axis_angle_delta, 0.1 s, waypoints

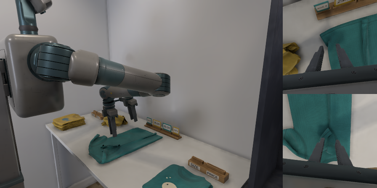R 425 15 111, 8 -2 -100, -23 -97 0, 35. L 684 139 102, 21 -2 -98, -13 -99 -1, 40. Base. Camera -114 -859 582, 64 73 -22, 75 -66 -2

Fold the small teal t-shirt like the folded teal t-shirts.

right position: 2.4 -1.3 0.6; rotation: -0.22 -0.63 0.74 3.5
left position: -2.0 3.6 0.5; rotation: 0.07 0.75 -0.65 4.4
base: 0.0 0.0 0.0
